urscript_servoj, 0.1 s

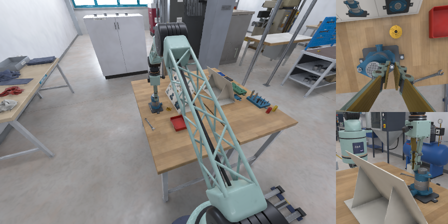R joints 3 61 64 1 55 -80, 1030 -47 153, 0 1 -100, -97 24 0, 13. Torso joints 281. Camera 58 181 858, 70 -25 -66, -34 -94 0
servoj([0.0509, 1.0652, 1.1177, 0.0146, 0.9573, -1.3913])
rq_move(237)
set_torso([0.281])

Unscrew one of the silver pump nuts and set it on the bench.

servoj([0.0467, 1.0682, 1.1127, -0.0005, 0.9633, -1.7237])
rq_move(242)
